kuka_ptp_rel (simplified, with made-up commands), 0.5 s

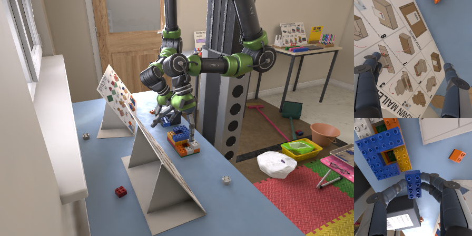R joints -50 -16 102 34 -104 63, 190 -1 108, 3 1 -100, 98 -17 3, 26, tips 0 -20 144, 12 22 146, -12 22 146. L joints -3 -35 131 -23 -109 -36, 267 251 207, 35 -2 -94, -73 62 -29, 126, tips 0 75 145, 12 -74 147, -12 -74 147. Torso joints 764. Base. Camera 571 933 660, -38 -80 -47, -91 42 1

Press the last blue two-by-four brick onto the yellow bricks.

R: PTP_REL {A1 -6.47, A2 4.12, A3 -7.56, A4 -0.64, A5 3.02, A6 -1.48}
R: GRIP(11.0)
L: PTP_REL {A1 -0.14, A2 0.07, A3 -0.12, A4 0.03, A5 -0.02, A6 0.14}
